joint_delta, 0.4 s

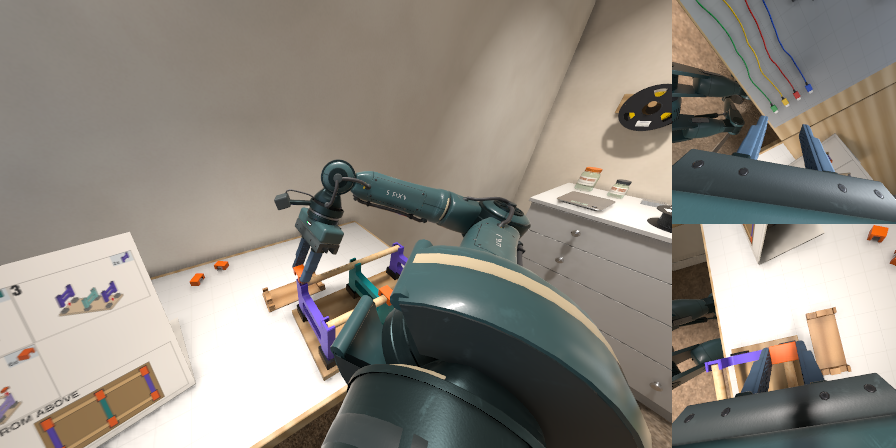R joints 117 103 -102 126 -72 85 -34, 321 -360 151, 21 36 -91, 86 -51 0, 34. L joints 134 74 -107 126 -65 103 -22, 319 301 227, 0 0 -100, 97 26 0, 45. Torso joints 312. Base. Head -60 29. Camera 75 -78 466, 44 -75 -49, -86 -50 0

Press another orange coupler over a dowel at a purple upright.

R519508447502481482487466 L499501499501498499500500 T501 B500500500 E500500
